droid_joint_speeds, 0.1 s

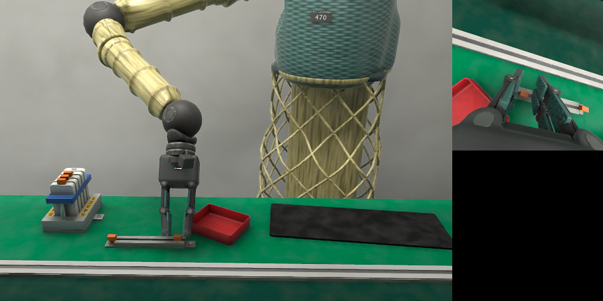R joints 71 46 80 103 40 47 56, 800 -150 800, 54 20 -82, 37 -93 1, 28. Torso joints 748. Base. Camera 1420 215 1257, -86 -36 -37, -38 92 0

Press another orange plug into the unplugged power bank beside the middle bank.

[-0.01, -0.02, -0.01, -0.03, -0.01, -0.02, 0.00, 0.75, 0.000, 0.000, 0.000, 0.00]
